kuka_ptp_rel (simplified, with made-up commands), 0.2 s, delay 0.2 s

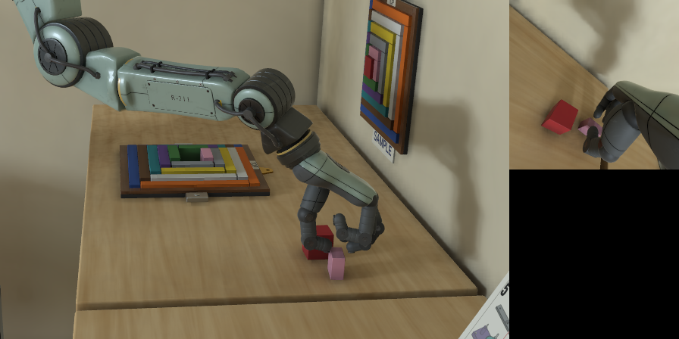R joints -9 26 68 15 -58 -37, 726 156 24, 8 -10 -99, 77 64 0, 10, tips 22 35 129, 23 76 131, 8 52 89, -13 48 79. Torso joints 718. Base. Camera 1295 -821 542, -57 75 -33, 79 61 5

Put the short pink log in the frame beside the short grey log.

GRIP(2.5)
SET_thumb({thumb_x 0.0, thumb_y 2.8, thumb_z 0.0})
SET_index({index_x -0.6, index_y -3.3, index_z 0.1})
